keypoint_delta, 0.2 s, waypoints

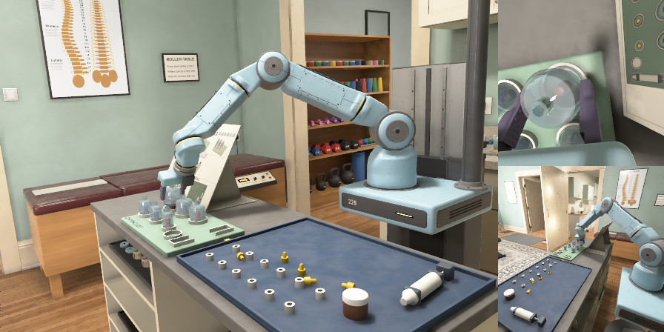R -238 306 1245, -28 87 41, 82 0 57, 56. Base. Camera 373, -1 18 98, 100 6 0

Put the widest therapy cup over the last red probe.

R502505499503500503495501497 B500499500
